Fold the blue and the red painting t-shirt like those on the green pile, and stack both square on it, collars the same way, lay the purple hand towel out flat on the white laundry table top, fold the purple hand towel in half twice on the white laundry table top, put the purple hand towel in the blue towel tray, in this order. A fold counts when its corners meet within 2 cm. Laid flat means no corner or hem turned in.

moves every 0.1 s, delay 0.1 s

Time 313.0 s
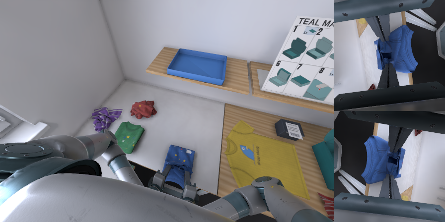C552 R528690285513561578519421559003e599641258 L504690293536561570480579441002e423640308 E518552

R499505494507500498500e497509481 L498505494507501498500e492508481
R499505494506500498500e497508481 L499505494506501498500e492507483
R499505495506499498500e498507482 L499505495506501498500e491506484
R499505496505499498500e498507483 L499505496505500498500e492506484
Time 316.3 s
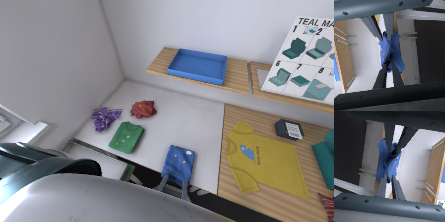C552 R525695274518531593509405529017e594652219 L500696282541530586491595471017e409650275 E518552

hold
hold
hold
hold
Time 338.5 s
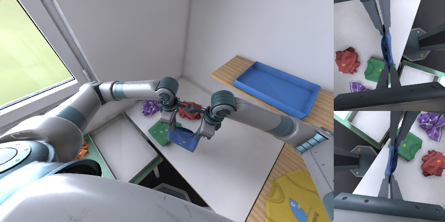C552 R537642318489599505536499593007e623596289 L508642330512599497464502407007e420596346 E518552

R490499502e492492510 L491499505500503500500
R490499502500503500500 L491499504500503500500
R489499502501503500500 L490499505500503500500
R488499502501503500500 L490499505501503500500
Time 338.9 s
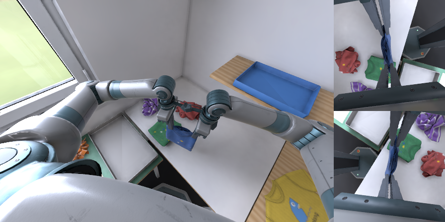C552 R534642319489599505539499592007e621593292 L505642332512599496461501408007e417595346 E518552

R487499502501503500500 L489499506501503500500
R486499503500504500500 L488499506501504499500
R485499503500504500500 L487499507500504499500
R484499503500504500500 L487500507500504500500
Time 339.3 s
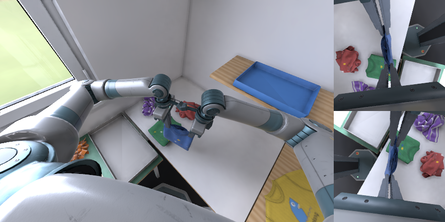C552 R530642320490599507543499590007e617594295 L502642334512599497457502410007e412593345 E518552

R484499503501504499500 L486500507500504500500
R483499503501505500500 L485499508501504500500
R482499504501505500500e485494513 L485499508501505500500
R481499504501505500500e486487515 L484499508501505500500
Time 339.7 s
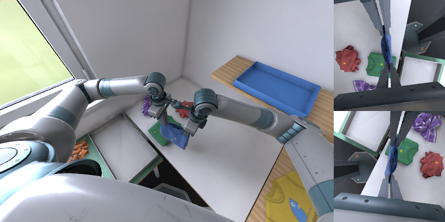C552 R524642322490599508547498588007e611595298 L497642337512599496453503412007e406592344 E518552

R481499504501505500500e485487515 L484499509501506500500
R480500504501506500500 L482499510501506500500
R479500504501506500500 L482499510501506500500
R478499504501506500500 L481499510501506500500
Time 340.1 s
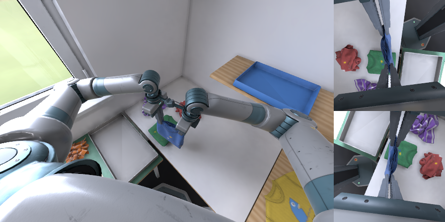C552 R517642324491599509553497585007e606591303 L491642340512599496447503415007e400590342 E518552

R477499504501506499500 L480499510501506499500
R476499504501506499500 L478499511501506499500
R474500505501506499500 L477499511501506499500
R473500505501506500500e474493513 L476500512501507500500
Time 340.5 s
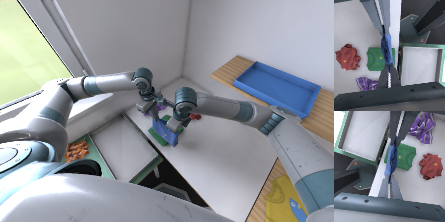C552 R509642326493599511559496581007e597592307 L484642344513599496441505419007e393587339 E518552

R474500505501506500500e476487514 L476500512501507500500
R474500504501507500500e475486514 L477500512501507499500
R475500504501507500500 L478501510501507499500
R476501502501507499500 L479502508501507499500
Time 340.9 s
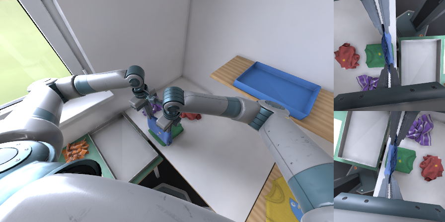C552 R500643328494599512564495576007e589589311 L476643348513599496435506424007e386584335 E518552

R478502502501506499500 L481505506501506500500
R480505501501505500500 L483508504501505500500
R484512500501504500500 L487514502
R488518500500503501500 L492519502499502501500
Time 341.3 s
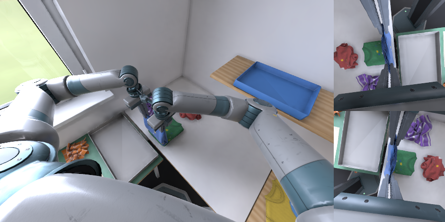C552 R493644329496599513569493572007e580589314 L470645351514599496430507429007e380582331 E518552

R495522501499501502500 L500521504498501503500
R503521505497501504500 L507521507496501504500
R510520509496500505500 L512518509496501505500
R513517511495500505500 L514516511496500505500
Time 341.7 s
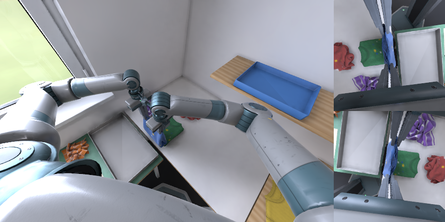C552 R492651330494599511571496570007e579593313 L470652353511599493429502429007e381585331 E518552

R514514512496500505500 L514513511496500505500
R513512511496500505500 L514511511496500505500
R514511512496501505500 L513510512497500504500
R514510512496500504500e514511490 L514509512497500504500
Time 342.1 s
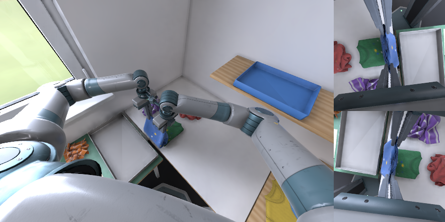C552 R495656334489599505571504571007e584597309 L474657357505599487429495430007e389588336 E518552

R515510513497500504500 L514509512497500504500
R515509512497500504500 L514508511497500504500
R514509511497500504500 L513508511497500504500
R513509510497501504500 L512508510497500503500
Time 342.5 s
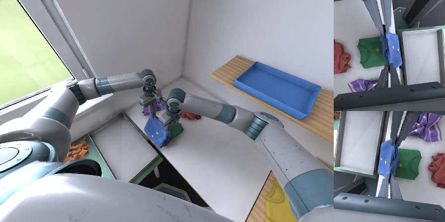C552 R500660339484599501570511570007e589600306 L478661361501599483430489430007e398591340 E518552

R511509509497500503500 L511509509497500503500
R511509509497500503500 L510509508497500503500
R510509508497500503500 L510508508498500503500
R510509507497501504500 L510508507498500503500
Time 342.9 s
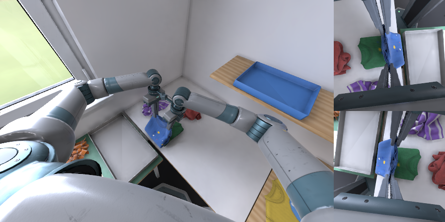C552 R504664342480598497570516570007e592601305 L482664365497598479430483430007e405592343 E518552

R509508507497501503500 L509508507498500503500
R508508506498500503500 L508508506498501503500
R508507506498500503500 L507507506498501503500
R508507505498500503500 L507507505498500503500
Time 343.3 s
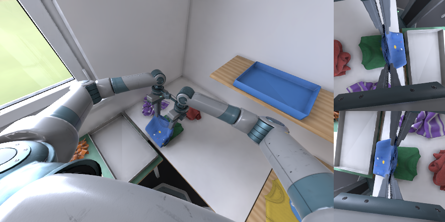C552 R506667345477597494569521569007e593603303 L484667368494597476431479431007e412594345 E518552

R508507505498500503500 L507506505498500503500
R507506504498500502500 L507506504498500502500
R506506504498500502500 L506505504498500502500
R505505504498500502500 L505505503499500502500
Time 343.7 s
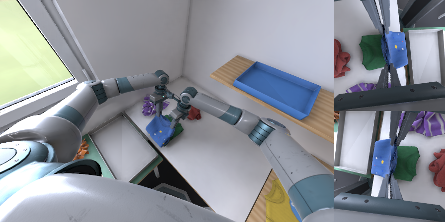C552 R509669347474596491569525568007e594604302 L486670370491596474431475432007e418595346 E518552

R505505503 L505505503499500502500
R505505503499500502500 L505504503499500502500
R505505503499500502500 L505504503499500502500
R505505503498500502500 L505504503499500502500
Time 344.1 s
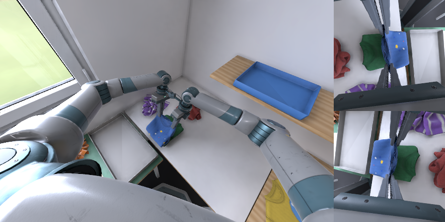C552 R510671349472595490568527568007e595604301 L488672371489595472432473432007e422595347 E518552

R504504502 L504504502
R504504502499500501500 L503504502499500501500
R503504502499500501500 L504503502499500501500
R503503502 L504503502499500501500
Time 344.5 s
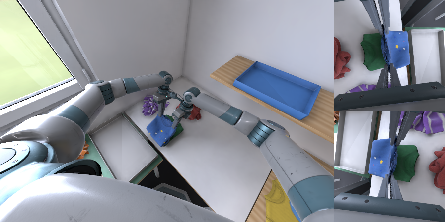C552 R511673350471595488568530567007e594605301 L489673372488595471432471433007e425596347 E518552

R503502501499500501500 L503501501499500501500
hold
hold
hold
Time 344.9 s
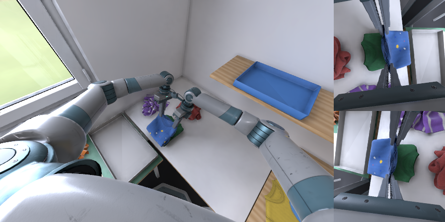C552 R512674351470594487567531567007e594606301 L490674373487594469433469433007e428596348 E518552

hold
hold
L501499498
R501498498
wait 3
R501500499 L502500499
R502501500500500501500 L503500500500500501500
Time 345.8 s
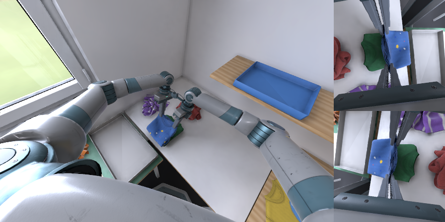C552 R512674350470594487567531567007e594606301 L490674373487594470433469433007e428596348 E518552

R503502501499500501500 L504502501499500501500
R504503502499500502500 L504502502499500502500
R505504503498500502500 L504503503498500502500
R506505503 L505504503498501502500
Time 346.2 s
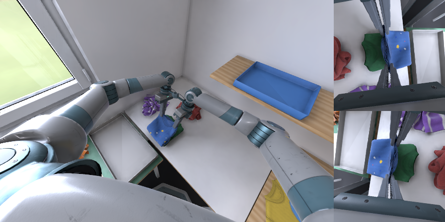C552 R513675351469594486567532567007e594606301 L491675374486594469433468433007e430597348 E518552

R507506504498500502500 L507506504498501502500
R508507505498500503500 L508507505498500503500
R508508506497501503500 L508508506498500503500
R509510506497501503500 L509509506498500504500
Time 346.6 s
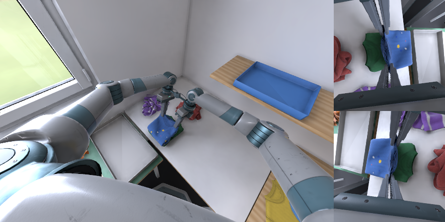C552 R515677353467593484566535566007e594607300 L493677375484593466433465434007e436597348 E518552

R509510506497500503500 L508510506498500504500
R508511505497500503500 L508510506497500504500
R507510506498500503500 L507510505497500503500
R507510505498500503500 L507509504497500503500
